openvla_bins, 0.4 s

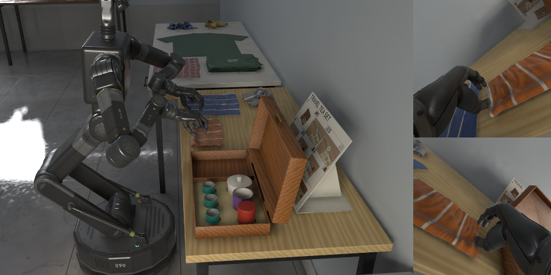R -32 -25 1842, 41 80 44, 91 -41 -10, 29, tips 15 25 124, 24 69 125, 7 69 125, -10 40 66, -21 39 59. L -51 -134 2044, 42 80 43, -91 39 15, 29, tips 15 -25 124, 24 -69 125, 6 -69 125, -10 -40 66, -21 -39 60. Base. Camera 870, -1 -89 -45

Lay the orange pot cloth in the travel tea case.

140 121 131 125 97 129 78 128 127 128 128 128 128 128 128 128 128 128 128 128 128 128 134 118 136 128 126 136 77 128 128 128 128 128 128 128 128 128 128 128 128 128 128 128 128 128 128
